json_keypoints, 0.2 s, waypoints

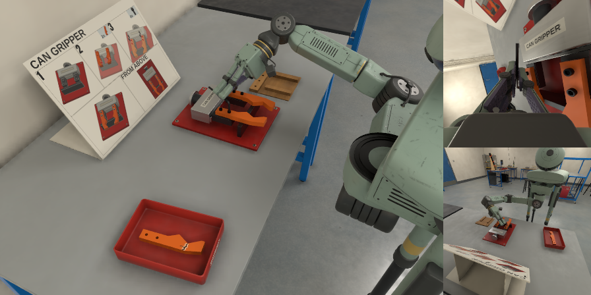R 696 -132 105, 21 84 -50, -12 -48 -87, 4. Base. Camera 185 507 712, 44 -55 -71, -79 -62 -2
{"arm": {"points": [670.2, -233.1, 164.0, 697.0, -126.2, 115.1, 694.1, -137.8, 94.1]}, "base": [0.0, 0.0, 0.000]}

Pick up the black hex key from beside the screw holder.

{"arm": {"points": [672.3, -231.9, 163.3, 697.0, -122.0, 118.4, 693.3, -138.6, 88.8]}}
